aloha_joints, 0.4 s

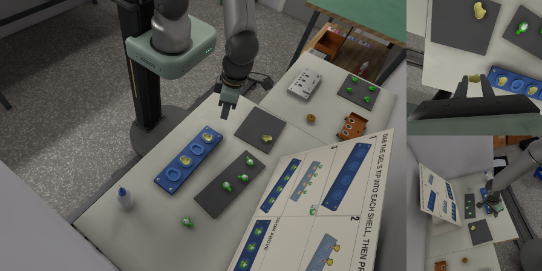R joints 11 18 -17 124 8 39 -57, 402 -178 63, 0 0 -100, 39 -92 0, 28. Torso joints 463. Base. Camera 601 -662 636, -28 52 -81, 80 59 10
[0.197, 0.318, -0.296, 2.164, 0.148, 0.678, -0.995, 0.26, 0.463, 0.000, 0.000, 0.000]

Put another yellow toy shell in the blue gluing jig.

[0.495, 0.404, -0.177, 2.011, 0.107, 0.733, -1.723, 0.22, 0.463, 0.000, 0.000, 0.000]
